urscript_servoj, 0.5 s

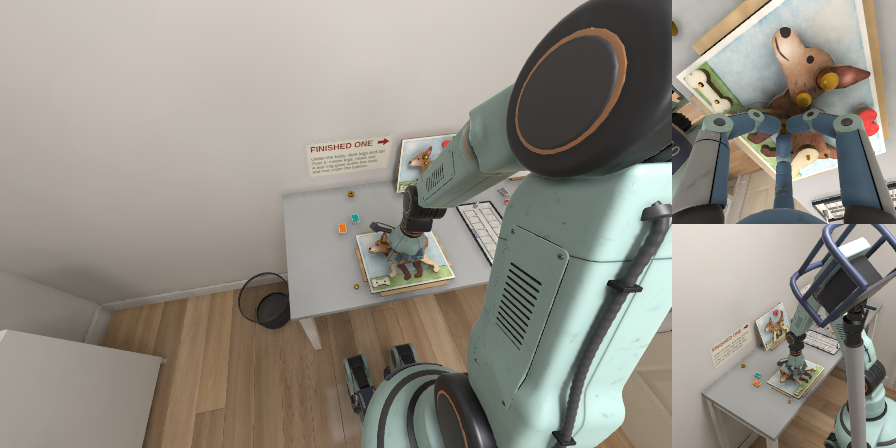R joints 9 15 132 4 23 48, 324 -57 41, 0 0 -100, 49 -87 0, 10, tips 0 -13 132, 11 5 132, -12 7 132. Torso joints 228. Base. Camera 45 195 666, 57 -12 -81, -21 -98 0
servoj([0.1606, 0.2667, 2.2995, 0.0662, 0.4051, 0.8424])
rq_move(238)
set_thumb([0.000, -0.013, 0.132])
set_index([0.011, 0.005, 0.132])
set_middle([-0.012, 0.007, 0.132])
set_torso([0.228])
set_base([0.000, 0.000, 0.0000])

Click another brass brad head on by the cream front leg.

servoj([0.1580, 0.3138, 2.2970, 0.0722, 0.3647, 0.8385])
rq_move(255)
set_thumb([0.000, -0.010, 0.131])
set_index([0.007, 0.004, 0.130])
set_middle([-0.009, 0.005, 0.131])
